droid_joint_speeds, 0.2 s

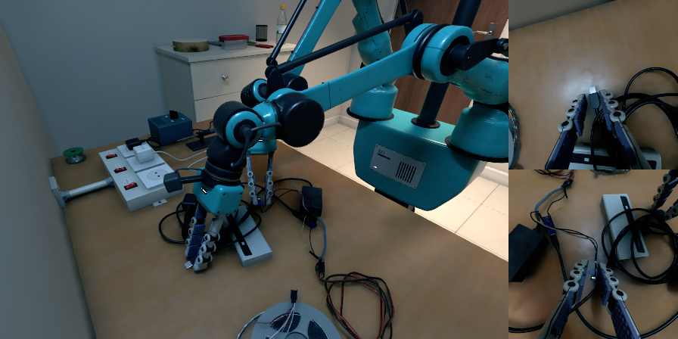R joints 2 44 144 31 72 118, 651 -74 22, 32 48 -82, 83 -56 -1, 21. L joints -14 72 105 -5 68 -166, 858 -8 25, 38 -1 -93, -2 -100 0, 25. Torso joints 45. Camera 989 329 429, -52 -67 -53, -79 61 1

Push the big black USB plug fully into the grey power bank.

[0.00, 0.00, 0.00, 0.00, 0.00, 0.00, 0.82, 0.00, -0.03, 0.07, 0.00, 0.00, 0.00, 0.78, 0.000]
